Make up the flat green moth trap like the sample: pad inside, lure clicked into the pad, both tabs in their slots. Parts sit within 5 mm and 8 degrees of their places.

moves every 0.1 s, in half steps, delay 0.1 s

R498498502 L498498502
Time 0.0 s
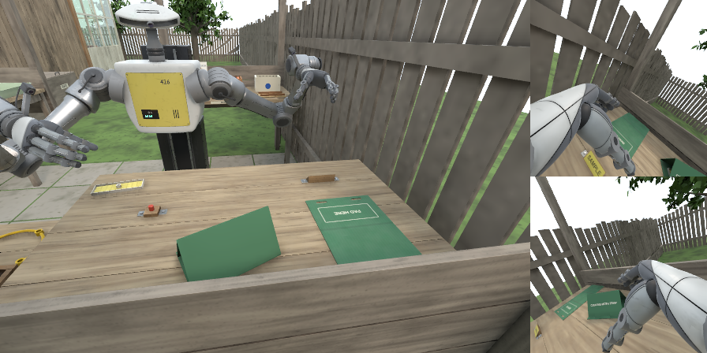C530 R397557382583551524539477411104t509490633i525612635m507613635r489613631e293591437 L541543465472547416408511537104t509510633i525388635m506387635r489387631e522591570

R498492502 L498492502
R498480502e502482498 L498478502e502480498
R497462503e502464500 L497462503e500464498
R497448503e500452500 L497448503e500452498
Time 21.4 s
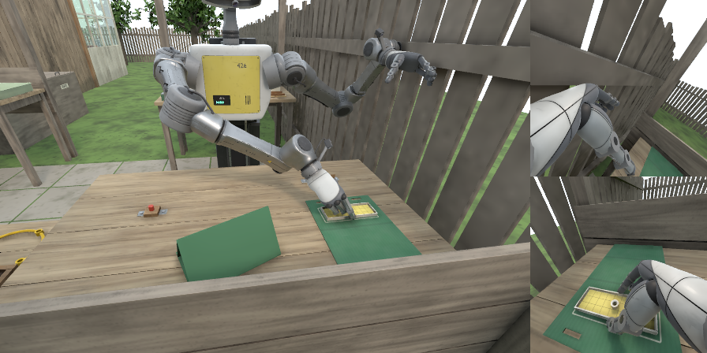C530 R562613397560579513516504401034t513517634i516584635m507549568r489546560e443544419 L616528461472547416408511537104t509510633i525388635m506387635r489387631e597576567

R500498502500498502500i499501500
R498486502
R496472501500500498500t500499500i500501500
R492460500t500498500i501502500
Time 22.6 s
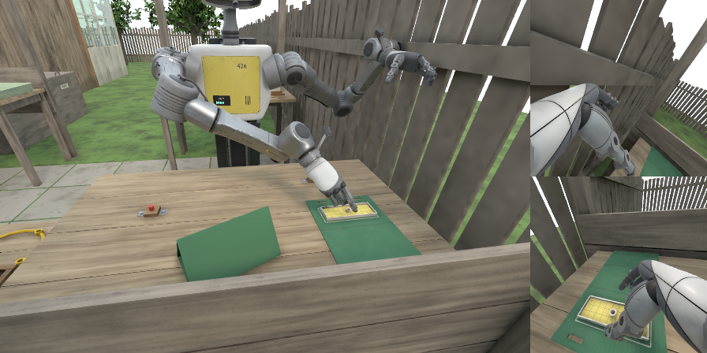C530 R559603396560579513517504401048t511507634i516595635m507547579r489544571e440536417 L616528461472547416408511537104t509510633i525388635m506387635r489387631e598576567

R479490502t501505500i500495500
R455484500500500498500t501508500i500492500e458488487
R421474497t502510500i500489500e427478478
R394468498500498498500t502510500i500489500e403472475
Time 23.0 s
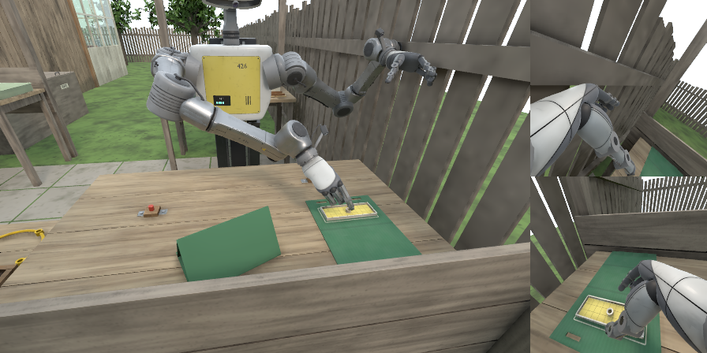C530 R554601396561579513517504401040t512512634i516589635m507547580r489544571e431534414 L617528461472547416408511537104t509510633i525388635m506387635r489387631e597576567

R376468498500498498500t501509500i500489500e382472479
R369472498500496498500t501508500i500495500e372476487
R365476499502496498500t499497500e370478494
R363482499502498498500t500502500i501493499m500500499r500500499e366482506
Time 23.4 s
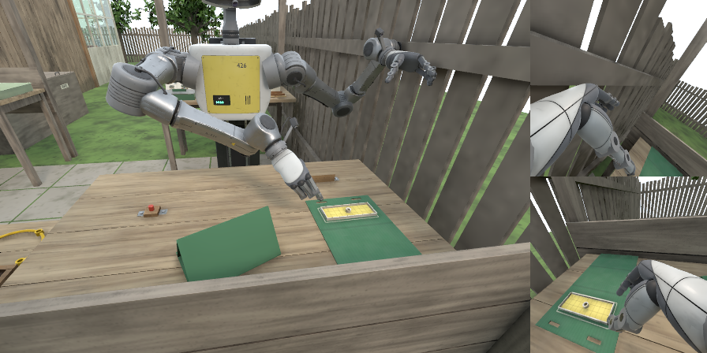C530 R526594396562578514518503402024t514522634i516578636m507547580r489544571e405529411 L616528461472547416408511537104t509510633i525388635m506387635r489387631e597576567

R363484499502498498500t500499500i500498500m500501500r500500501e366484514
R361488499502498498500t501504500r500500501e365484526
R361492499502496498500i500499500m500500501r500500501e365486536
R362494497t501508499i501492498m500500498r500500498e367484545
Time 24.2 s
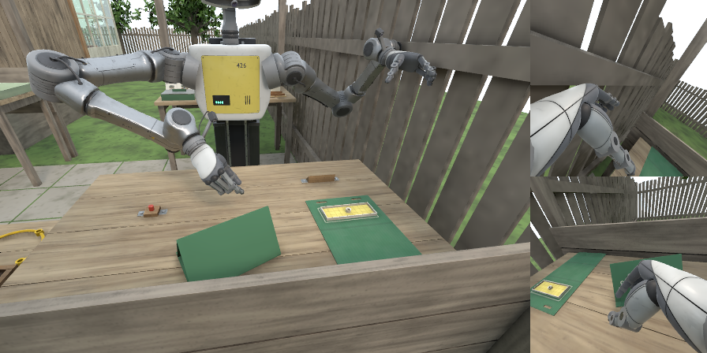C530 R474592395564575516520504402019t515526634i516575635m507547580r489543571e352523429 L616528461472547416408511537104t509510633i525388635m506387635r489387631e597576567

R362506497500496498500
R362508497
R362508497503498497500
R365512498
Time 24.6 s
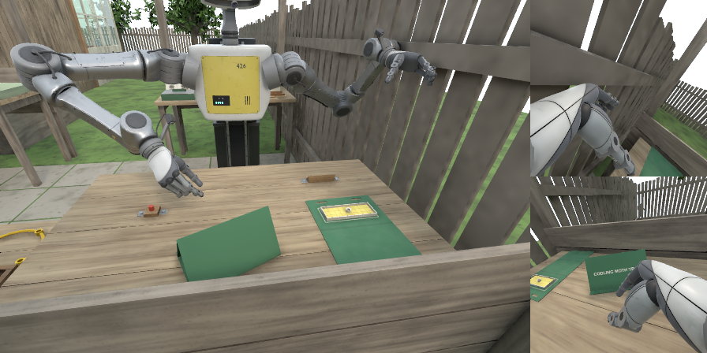C530 R443593394565574518522504402020t514525634i516576635m507547580r489544571e333521448 L616528461472547416408511537104t509510633i525388635m506387635r489387631e598576567

R365516498
R367518498500498498500
R380518499
R398516500500498498500
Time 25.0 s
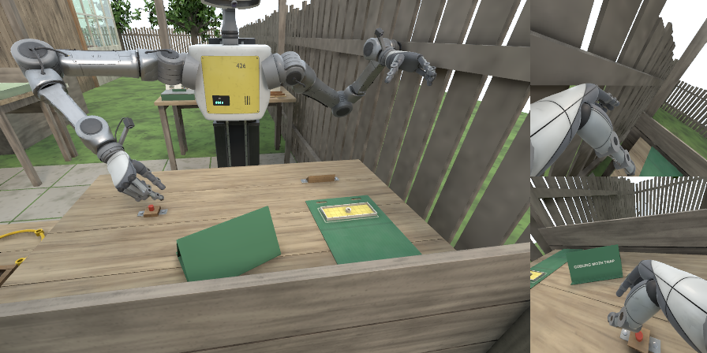C530 R416597394565573519523505403020t514525634i516576635m507547580r489544571e323520464 L616528461472547416408511537104t509510633i525388635m506387635r489387631e598576567

R426512500
R453508500
R478506499
R492502500
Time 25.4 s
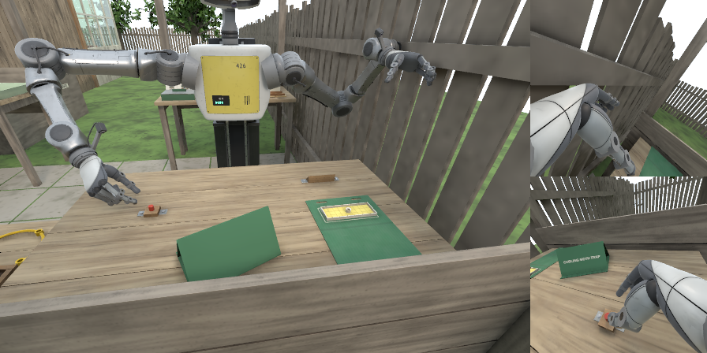C530 R406599394566573519523505403020t514525634i516576635m507547580r489544571e320519469 L616528461472547416408511537104t509510633i525388635m506387635r489387631e598576567

R498500502
hold
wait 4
R502498502
hold
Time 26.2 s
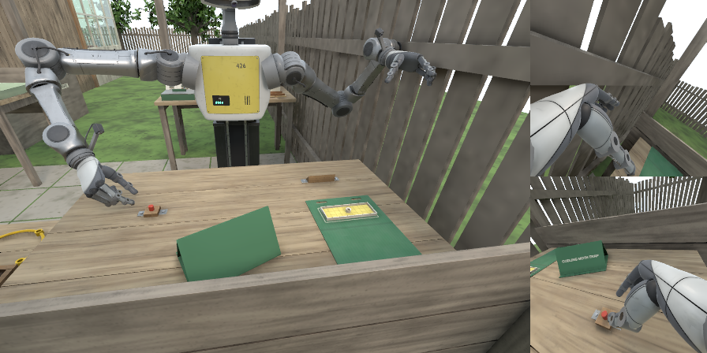C530 R405599394566573519523505403020t514525634i516576635m507547580r489544571e320519469 L616528461472547416408511537104t509510633i525388635m506387635r489387631e598576567

hold
hold
R511516506t501504500i500497500
R522532511t501505500i500495500
R532544515502500500500t501505500i500495500
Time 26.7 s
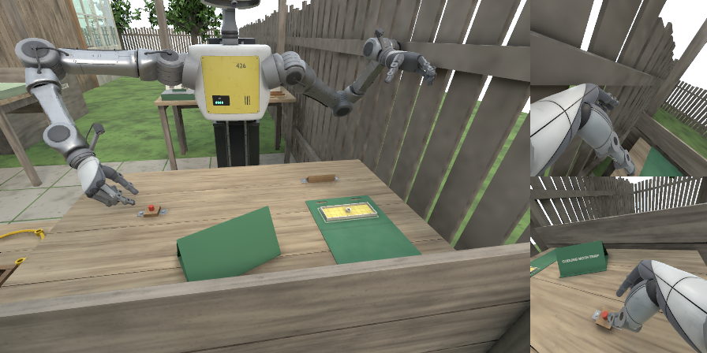C530 R407602395566573520524505403017t515528634i516574635m507547580r489544571e321523468 L616528461472547416408511537104t509510633i525388635m506387635r489387631e598576567

R533542515t501504500i500495500
R532536513500500502500t500503500i500495500
R522526511t500503500i500495500
R513512507t500503500i500495500
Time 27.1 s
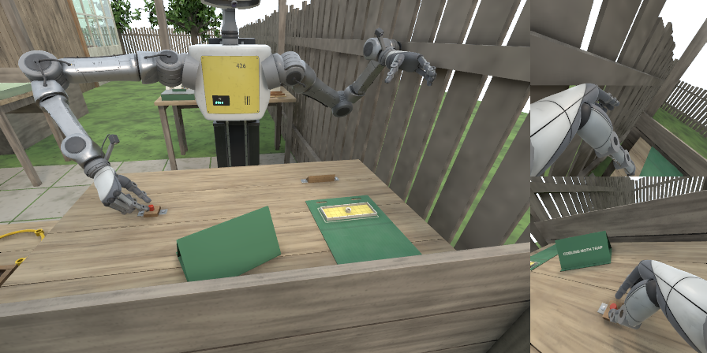C530 R413609397565573520523506403010t515532634i517569636m507547580r489544571e321530466 L616528461472547416408511537104t509510633i525388635m506387635r489387631e598576567

Rt501503500i501494500
R500498500500500498500t501504500i501494500
Ri501494500
Rt500499500i500498499
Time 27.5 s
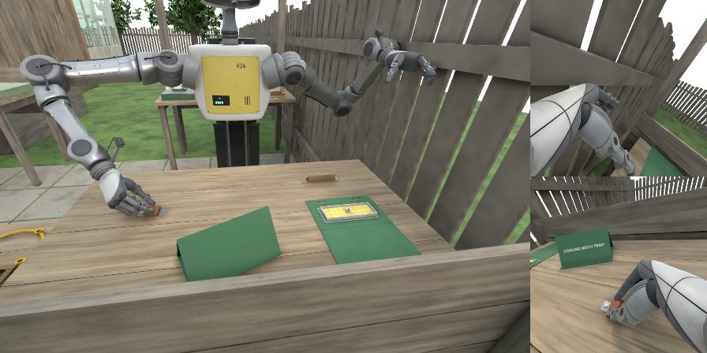C530 R414610397565573520523506403004t516535634i517563636m507547580r489544571e321531466 L616528461472547416408511537104t509510633i525388635m506387635r489387631e598576567

Rt500504499i500495498m500500499r500500499
Rt501509497i501491496m500500497r500500497
Rt501513496i502490496m500500496
R500496502t501514495i502487495r500500497
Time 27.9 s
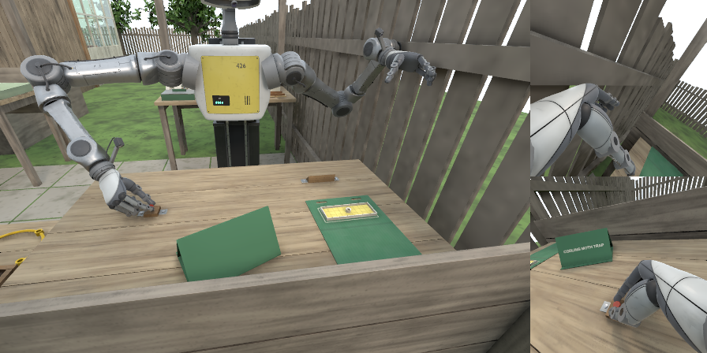C530 R414610397565573520523506403003t516535634i517561635m507547579r489544570e321531466 L616528461472547416408511537104t509510633i525388635m506387635r489387631e598576567

R502478502t502522492i504479491m500500497r500500497
R510456502t502522492m500500497r500500497
R543442501t501514496i503486495m500500497r500500497
R581440503t501511497i502490497m500500497r500501497
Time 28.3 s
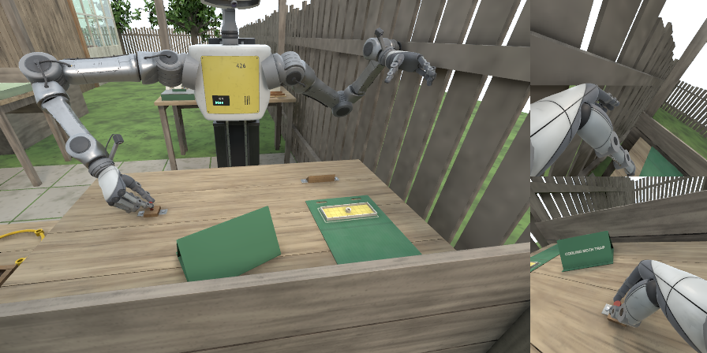C530 R416605397565573520523506403001t516537633i518560635m507547575r489544566e322526465 L616528461472547416408511537104t509510633i525388635m506387635r489387631e598576567

R614446502t500511497m500500497r500501497e539482435
R629454501t501512496i501487495m500500497r500501497e550486419
R637466501t501515495i502484494m500500497r500501497e565500408
R640474504t502518494i503482492m500500497e576514406
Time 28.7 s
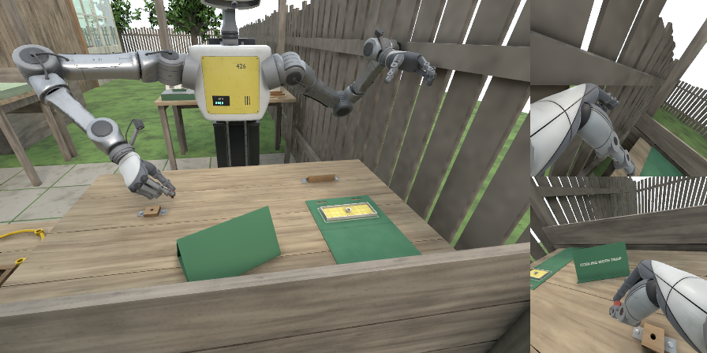C530 R439595397565573520523506403002t516537634i518561635m507547571r489545562e332523449 L616528461472547416408511537104t509510633i525388635m506387635r489387631e597576567

R640486504t501515495i502485494m500501497r500501498e584524406
R640488504t501518494i502482493r500501499e596524408
R639492501t502520492i502480491e605524412
R640494504t502523491i504478490e616524417
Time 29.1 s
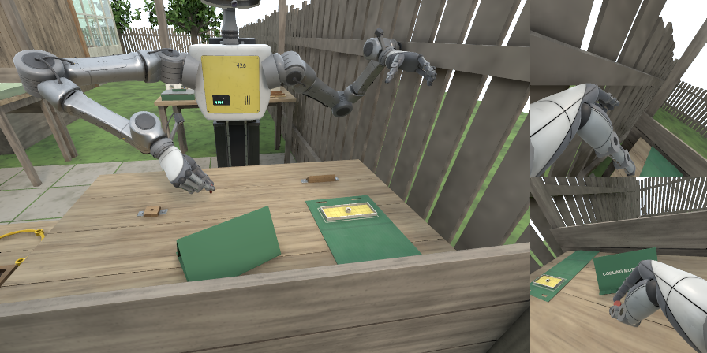C530 R468592397565573520524506403002t516537634i517561635m507548568r489546560e351527430 L616528461472547416408511537104t509510633i525388635m506387635r489387631e597576567

R639496501t503526490i505475488e622524426
R640498504t503525490e628526436
R639502501t503525490e630522446
R639504501t503525490e632522457
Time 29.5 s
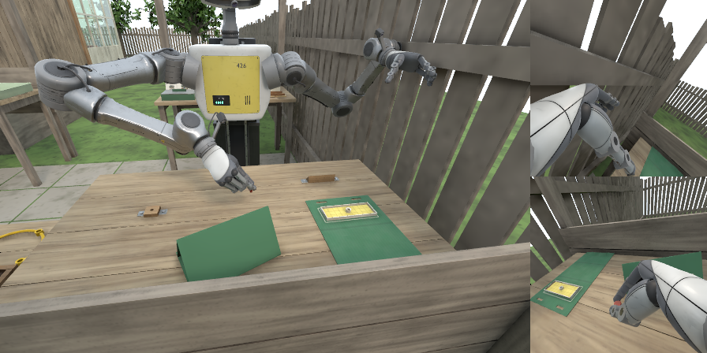C530 R500592397565573521524506403001t516537633i517560635m507548568r489546560e376531417 L617528461472547416408511537104t509510633i525388635m506387635r489387631e597576567

R641508502t503525490e640528467
R639512501t503525490e638530479
R637516501t503525490e639528489
R635520501t503525490e639526499
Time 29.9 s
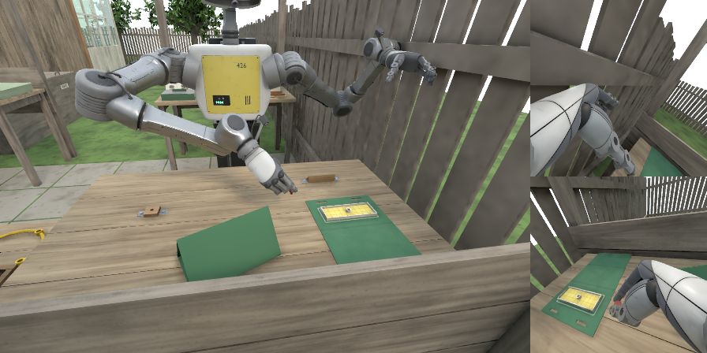C530 R529595397565573521524506403001t516537633i517560635m507548568r489546560e404536411 L617528461472547416408511537104t509510633i525388635m506387635r489387631e597576567

R627524501t503525490e629530509
R615524500t502525490e619534518
R594524500t502525490e600534522
R574520500t502525490e581526522
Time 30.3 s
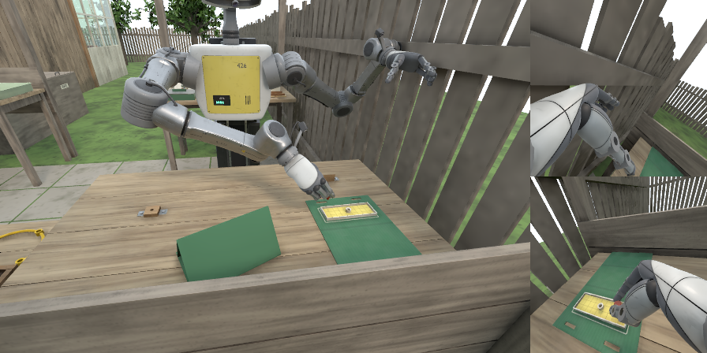C530 R554600397565573521524506403001t516537633i517560635m507548568r489546560e428541414 L617529461472547416408511537104t509510633i525388635m506387635r489387631e597576567

R547514498t502525490e553520518
R529510498t502525490e534518513
R513506499t502525490e519510508
Rt501518494i503482493
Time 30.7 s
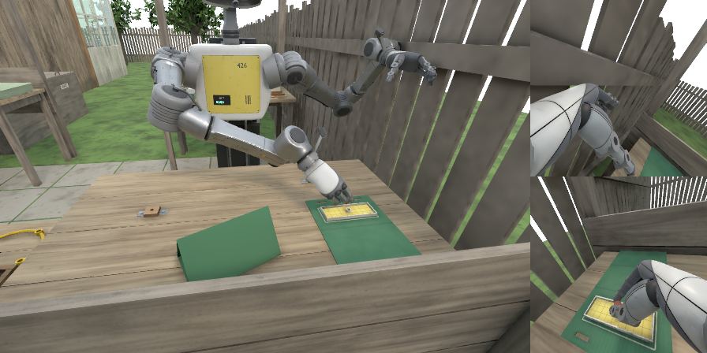C530 R561603397565573520524506403001t516537633i517560635m507548568r489546560e436544417 L617528461472547416408511537104t509510633i525388635m506387635r489387631e597576567

Rt500510497i502490496r500501500
Rt500510497
Rt500510497i502489496
Rt501510497
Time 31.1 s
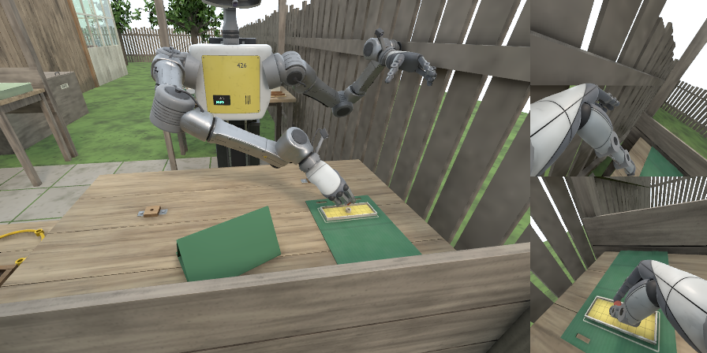C530 R562603397565573520523506403002t516537634i518561635m507548568r489547560e437544417 L616528461472547416408511537104t509510633i525388635m506387635r489387631e597576567

Rt500511497
Rt500510497
Rt501511497
R498496502t501511497
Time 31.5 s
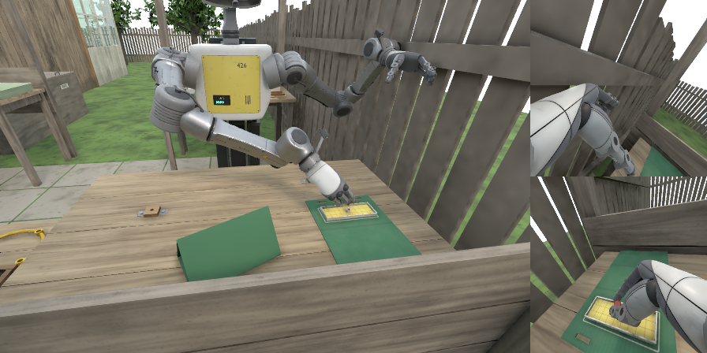C530 R562603396565573520523506403002t516537634i518561635m507548568r489547560e437544417 L617528461472547416408511537104t509510633i525388635m506387635r489387631e597576567

Rt501511497
Rt501511497
Rt501511497
Rt501511496
R500504502t501511496
R502514502t501511497
R503520503t501510497
R503518505t501510497
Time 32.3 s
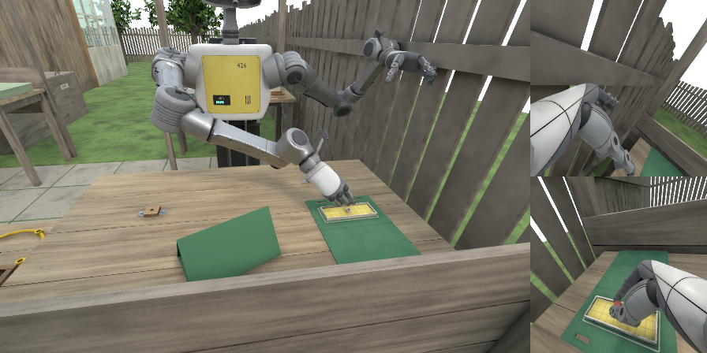C530 R562605396565573520523506403002t516537634i518561635m507548568r489547560e437546417 L617528461472547416408511537104t509510633i525388635m506387635r489387631e597576567

R499514504t501511497
R498512502t501511497
R498508500t501511497
Rt501511497
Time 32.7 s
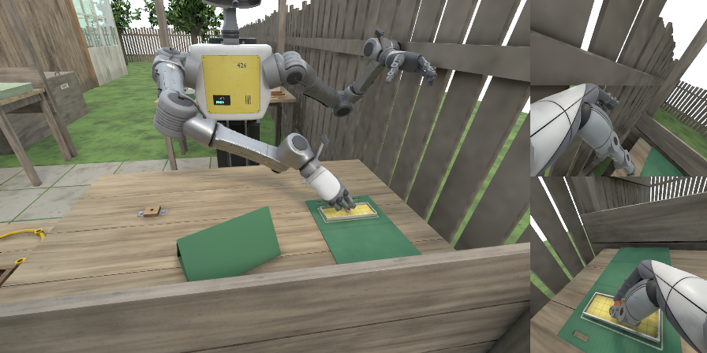C530 R563608397565573520523506403002t516537634i518561635m507548568r489547560e438549418 L616528461472547416408511537104t509510633i525388635m506387635r489387631e597576567

Rt501511497
R497498503t501511497
Rt501511496
R499500504t501511496
